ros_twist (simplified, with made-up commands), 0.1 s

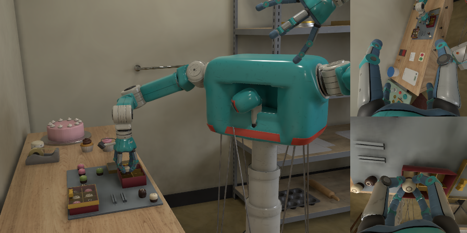R 392 -384 81, 0 0 -100, -97 -25 0, 25, tips 0 -18 123, 19 0 123, 0 20 123, -19 0 123. L 497 255 579, 21 -79 -58, -97 -26 1, 126, tips 0 73 123, 73 0 123, 0 -73 123, -73 0 123. Base. Camera 1335 607 601, -76 -60 -23, -61 79 -3

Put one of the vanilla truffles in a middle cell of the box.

right_twist: {linear: {x: -0.091, y: -0.101, z: -0.019}, angular: {x: 0.00, y: -0.01, z: -0.25}}
right_gripper: {position: 0.010}
right_thumb: {thumb_x: 0.000, thumb_y: 0.000, thumb_z: 0.000}
right_index: {index_x: 0.000, index_y: 0.000, index_z: 0.000}
right_middle: {middle_x: 0.000, middle_y: 0.000, middle_z: 0.000}
right_ring: {ring_x: 0.000, ring_y: 0.000, ring_z: 0.000}
left_twist: {linear: {x: 0.000, y: 0.000, z: 0.000}, angular: {x: 0.00, y: 0.00, z: 0.00}}
left_gripper: {position: 0.126}
left_thumb: {thumb_x: 0.000, thumb_y: 0.000, thumb_z: 0.000}
left_index: {index_x: 0.000, index_y: 0.000, index_z: 0.000}
left_middle: {middle_x: 0.000, middle_y: 0.000, middle_z: 0.000}
left_ring: {ring_x: 0.000, ring_y: 0.000, ring_z: 0.000}
cmd_vel: {linear: {x: 0.000, y: 0.000}, angular: {z: 0.00}}
